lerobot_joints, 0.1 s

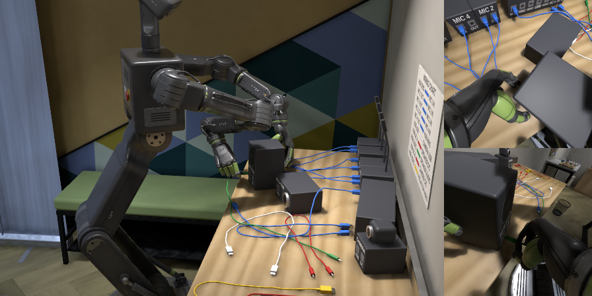R joints 70 -2 -116 102 -112 115 43, 319 -57 26, 41 -10 -91, -19 -98 2, 0, tips 18 41 104, 19 55 106, 6 43 69, -10 40 61, -21 39 55. L joints 83 11 -109 70 -68 50 -156, 456 -59 76, -61 -11 -78, -68 57 45, 70, tips 15 -4 124, 24 -89 126, 6 -89 126, -10 -40 66, -21 -39 60. Torso joints 460. Base. Camera -276 -1715 794, 28 89 -35, 95 -31 0
{"right_j1.pos": 69.7, "right_j2.pos": -1.6, "right_j3.pos": -116.3, "right_j4.pos": 102.0, "right_j5.pos": -112.5, "right_j6.pos": 115.2, "right_j7.pos": 42.6, "right_grip.pos": 0, "right_thumb_x.pos": 17.8, "right_thumb_y.pos": 40.8, "right_thumb_z.pos": 104.1, "right_index_x.pos": 18.9, "right_index_y.pos": 55.5, "right_index_z.pos": 106.1, "right_middle_x.pos": 6.5, "right_middle_y.pos": 43.4, "right_middle_z.pos": 68.7, "right_ring_x.pos": -9.7, "right_ring_y.pos": 40.0, "right_ring_z.pos": 61.0, "right_little_x.pos": -20.5, "right_little_y.pos": 39.2, "right_little_z.pos": 55.3, "left_j1.pos": 83.3, "left_j2.pos": 11.1, "left_j3.pos": -108.6, "left_j4.pos": 70.0, "left_j5.pos": -68.2, "left_j6.pos": 50.5, "left_j7.pos": -155.7, "left_grip.pos": 73, "left_thumb_x.pos": 14.8, "left_thumb_y.pos": -4.3, "left_thumb_z.pos": 124.4, "left_index_x.pos": 23.8, "left_index_y.pos": -88.9, "left_index_z.pos": 125.6, "left_middle_x.pos": 6.2, "left_middle_y.pos": -88.8, "left_middle_z.pos": 125.6, "left_ring_x.pos": -9.8, "left_ring_y.pos": -40.3, "left_ring_z.pos": 66.4, "left_little_x.pos": -20.8, "left_little_y.pos": -39.2, "left_little_z.pos": 59.7, "t1.pos": 460.4, "forward.pos": 0.0, "left.pos": 0.0, "turn_left.pos": 0.0}

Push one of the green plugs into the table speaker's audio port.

{"right_j1.pos": 70.0, "right_j2.pos": -1.4, "right_j3.pos": -116.7, "right_j4.pos": 102.6, "right_j5.pos": -112.9, "right_j6.pos": 114.9, "right_j7.pos": 42.0, "right_grip.pos": 0, "right_thumb_x.pos": 21.8, "right_thumb_y.pos": 65.8, "right_thumb_z.pos": 84.1, "right_index_x.pos": 24.9, "right_index_y.pos": 30.5, "right_index_z.pos": 86.1, "right_middle_x.pos": 6.5, "right_middle_y.pos": 43.4, "right_middle_z.pos": 65.7, "right_ring_x.pos": -9.7, "right_ring_y.pos": 40.2, "right_ring_z.pos": 58.8, "right_little_x.pos": -20.6, "right_little_y.pos": 39.2, "right_little_z.pos": 53.8, "left_j1.pos": 83.3, "left_j2.pos": 11.1, "left_j3.pos": -108.6, "left_j4.pos": 69.9, "left_j5.pos": -68.1, "left_j6.pos": 50.5, "left_j7.pos": -155.7, "left_grip.pos": 72, "left_thumb_x.pos": 14.7, "left_thumb_y.pos": -4.3, "left_thumb_z.pos": 124.4, "left_index_x.pos": 23.8, "left_index_y.pos": -89.1, "left_index_z.pos": 125.6, "left_middle_x.pos": 6.1, "left_middle_y.pos": -88.5, "left_middle_z.pos": 125.6, "left_ring_x.pos": -9.9, "left_ring_y.pos": -40.4, "left_ring_z.pos": 65.9, "left_little_x.pos": -21.4, "left_little_y.pos": -39.3, "left_little_z.pos": 59.7, "t1.pos": 460.4, "forward.pos": 0.0, "left.pos": 0.0, "turn_left.pos": 0.0}
